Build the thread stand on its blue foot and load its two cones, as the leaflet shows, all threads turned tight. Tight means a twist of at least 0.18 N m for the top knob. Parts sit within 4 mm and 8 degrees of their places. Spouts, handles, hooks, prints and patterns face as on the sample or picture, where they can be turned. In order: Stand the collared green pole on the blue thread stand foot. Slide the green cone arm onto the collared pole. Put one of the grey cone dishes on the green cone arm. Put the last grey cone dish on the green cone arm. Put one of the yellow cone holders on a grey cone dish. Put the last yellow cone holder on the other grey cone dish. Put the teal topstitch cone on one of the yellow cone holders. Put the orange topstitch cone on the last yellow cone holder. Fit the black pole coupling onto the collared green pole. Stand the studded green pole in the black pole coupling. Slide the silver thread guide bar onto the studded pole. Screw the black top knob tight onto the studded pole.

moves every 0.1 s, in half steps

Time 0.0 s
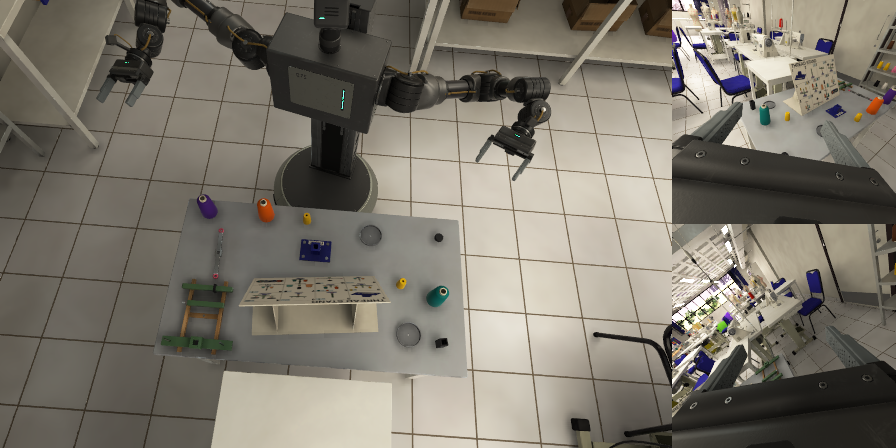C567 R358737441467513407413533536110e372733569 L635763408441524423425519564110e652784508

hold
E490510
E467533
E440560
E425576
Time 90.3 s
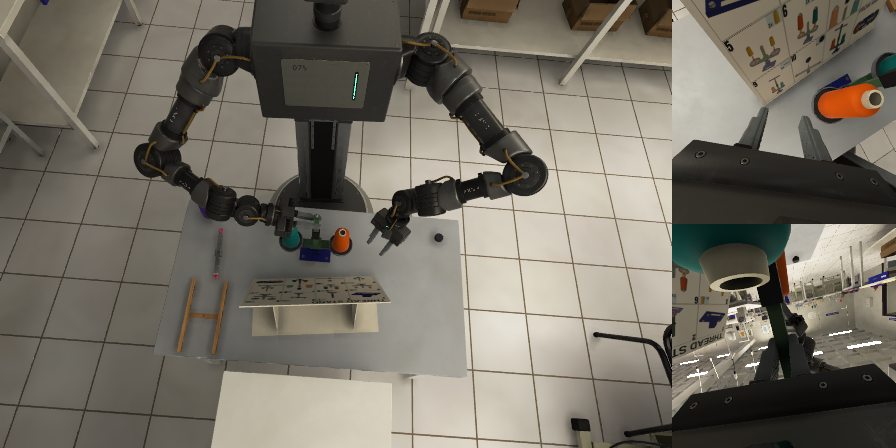C567 R503785372597521492508501600015e384763412 L547806360467589468430500572044e626712373

R496504500
R496500500502500506519
R496498500
R498498502
hold
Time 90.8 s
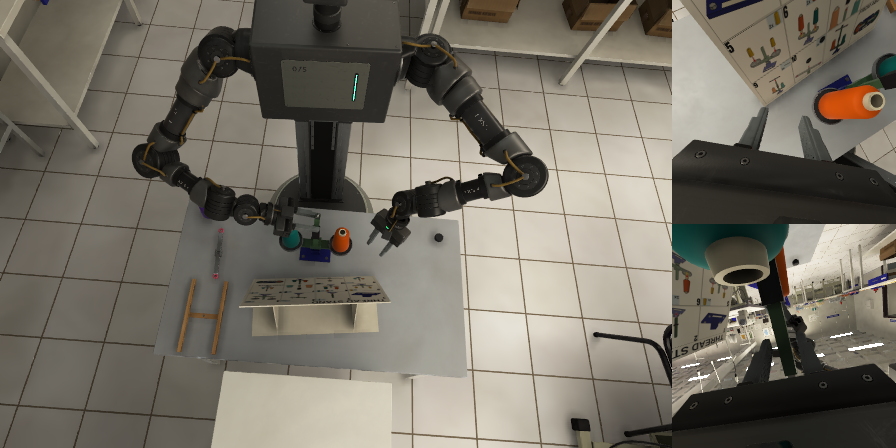C567 R503784372597524492508500600034e383762412 L547805360467589469430500572044e626712373

R498500500 L504502502500498500506
R482496501498500496500 L518504505502488500500
R460492503494498496500 L535506513506478502500
R432490507486490507500 L554508522510464503500
R410492509478482522500 L568512525512452503500e545512541
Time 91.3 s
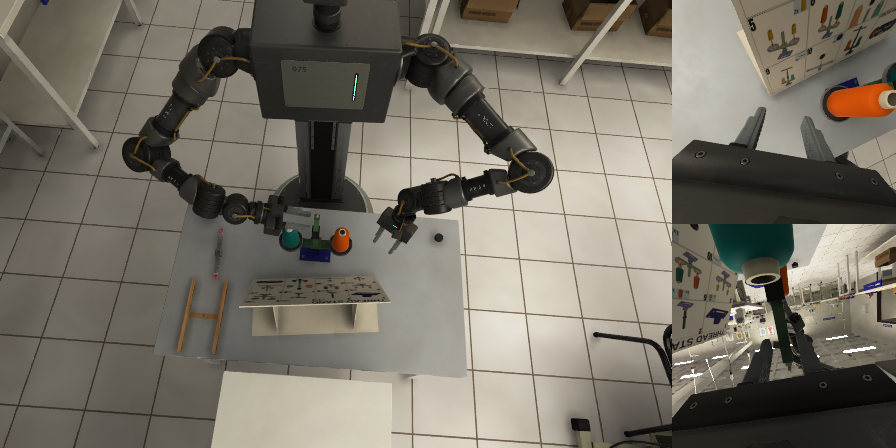C567 R493783373596526495504507600034e377758414 L555807363472590467418496558050e631712377

R396504510470474532500 L578518526514442503500e548518547
R392518510467468539500 L578520526516438505500e539514545
R392530508465466541500 L578520526516436505500e535502537
R396536508463466541500 L574520527516436505500e528496530
R402542507463466541500 L572522529516438505500e522496528
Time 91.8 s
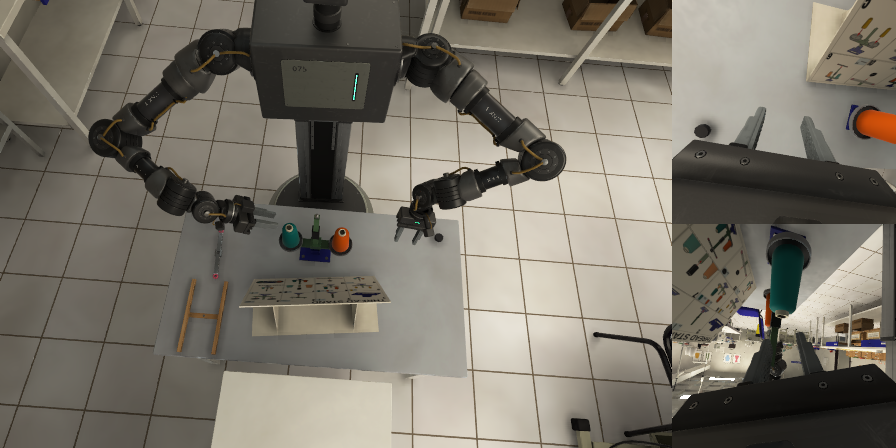C567 R470787375585553506475530592034e364739412 L573811368485594468401488512050e641714387

R406544505463466543508 L570522527516436505500e526502532
R410546503463466543500 L570524527516436503500
R412548501463466543500 L568526527516436503500
R414552498465466541500 L566528527516438505500
R413554496465468541500 L566530527516438505500
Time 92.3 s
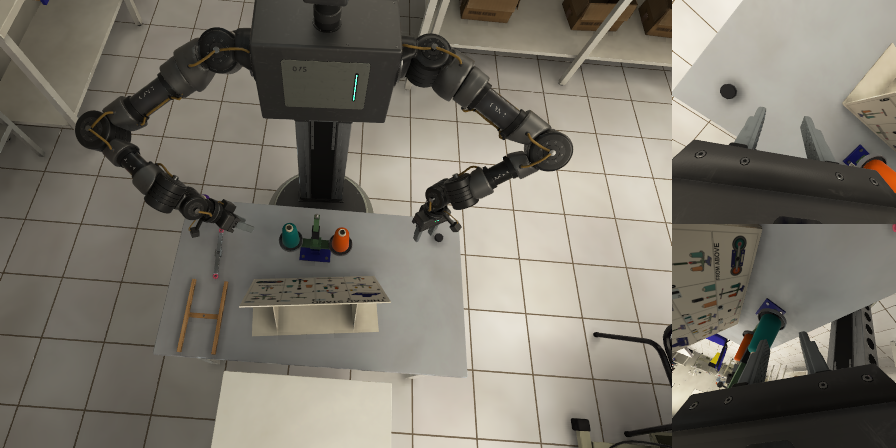C567 R445800376556583504435540565042e361730411 L592818376497597478413486452050e647714395

R413558496463468541500 L566532527516436505500
R417560496463468543500 L564534527516436505500
R421564494463468543500 L564542527516436505500
R425568490463468541500 L560548526516438505500e509508519
R431576489463468541500 L552552522516442505500
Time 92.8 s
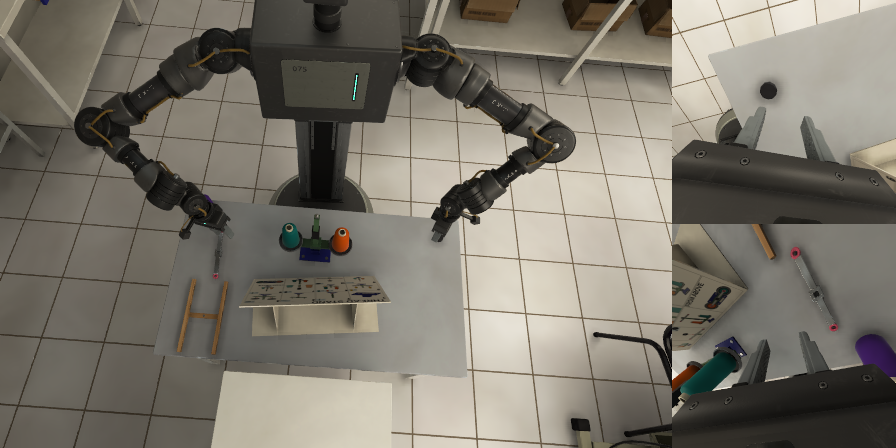C567 R425816374524596486409528531042e359731415 L608828383501600492453493412050e651716403

R435582487463468541500e500524526 L542556519514448503500
R447584486465470539500 L527552514510458501500
R461582485468474534500 L515542509508470501500
R475570486474478526500 L506526504504482502500
R485554489481484519500 L502514502502490502500
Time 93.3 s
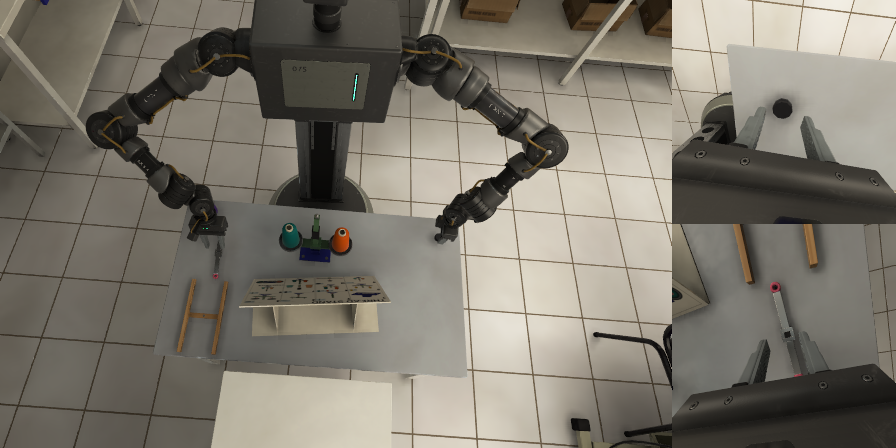C567 R414834371503594466400506506042e360739422 L613838385500600500479500402050e650721403

R493534492487492511500 L500506500
R500520496492496505500
hold
hold
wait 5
R500498502
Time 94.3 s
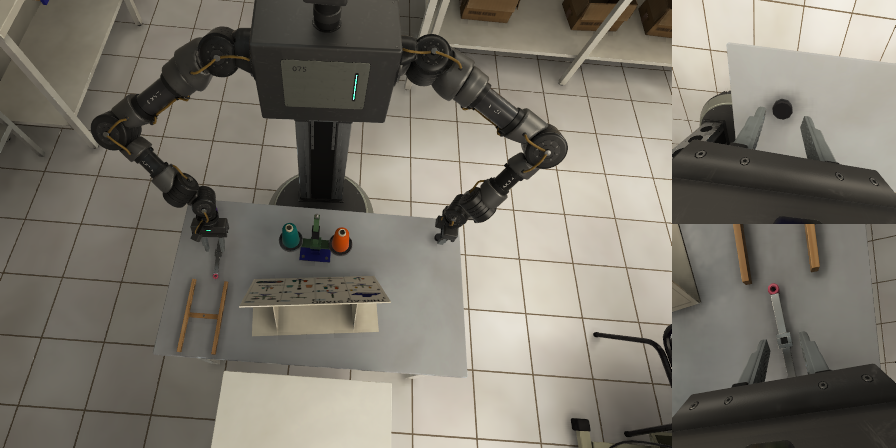C567 R413839370500592461400501501042e361742424 L613839385500600500481500402050e650721403

hold
R502500502
hold
hold
hold
R500510500500500502500
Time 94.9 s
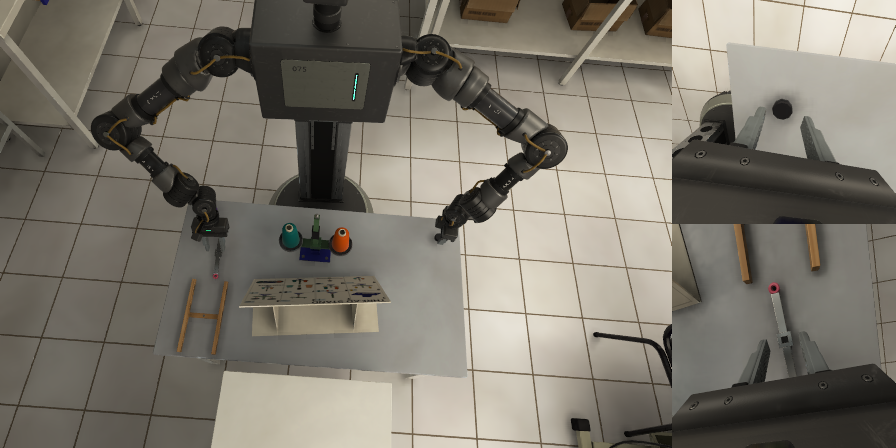C567 R414839370500592461400501501042e361742424 L613839385500600500481500402050e650721403

R502522498
R502532496
R504534494500502500500
R502528496
R502520498
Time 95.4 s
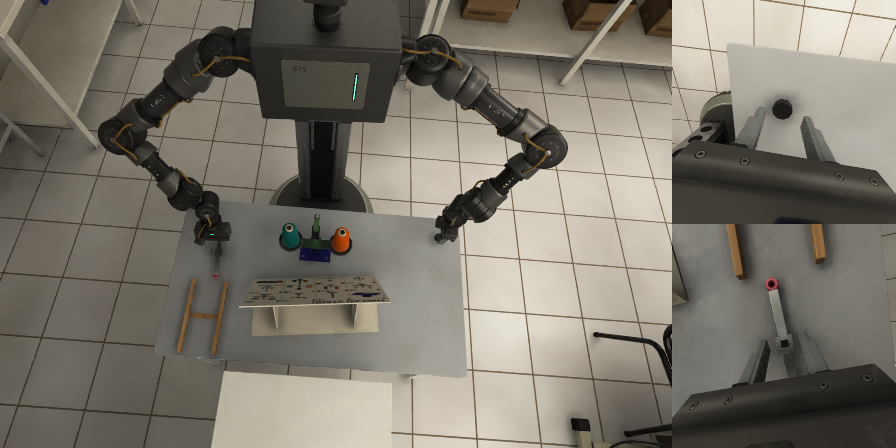C567 R414846369499592461400500502042e364747423 L613839385500600500481500402050e650721403

R502512500
R500506500
R500502500
hold
hold
R500500500500500500473
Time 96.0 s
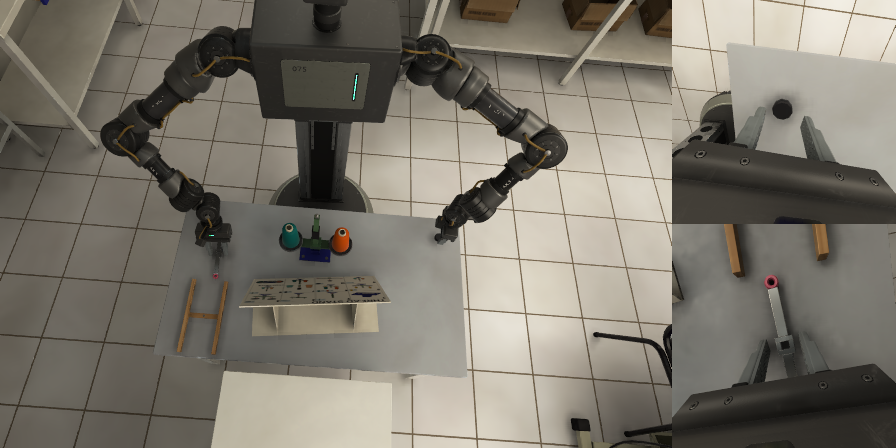C567 R414848369499592461400500502042e365748423 L613839385500600500481500402050e650721403

hold
hold
hold
hold
hold
R500488500500496500500
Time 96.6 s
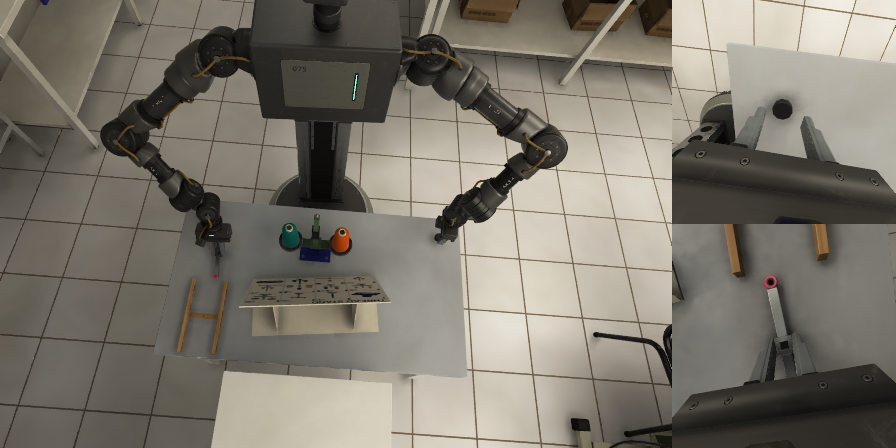C567 R414848369499592461400500502023e365748423 L613839385500600500481500402050e650721403

R502466500500492500500
R506438496500484500500
R513414491500476500500
R523396486502470500500
R535386481502466500500
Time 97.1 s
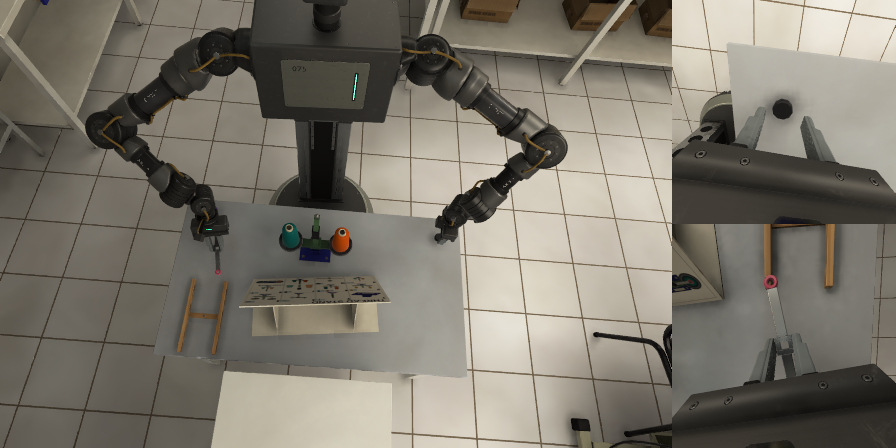C567 R418829367506592462401500483023e360739421 L613839385500600500481500402050e650721403

R547384478502462500500
R556384476500458500500
R564392475500456502500e515458431
R572396475500456502500e524462420
R580400476502454500500e536462413
